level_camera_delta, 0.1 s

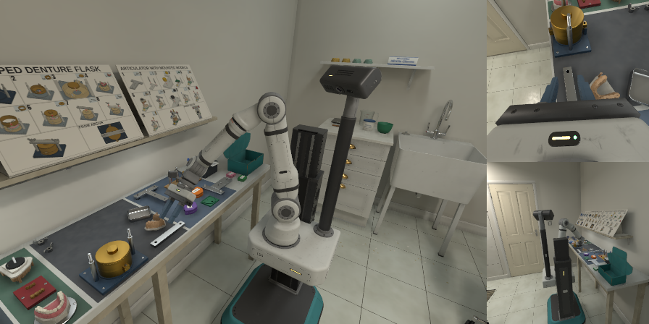R -260 561 731, -42 68 -61, -82 1 57, 38. Base. Camera 645, 2 40 92, 100 -4 0

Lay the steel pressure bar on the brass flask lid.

R513522522502502499500
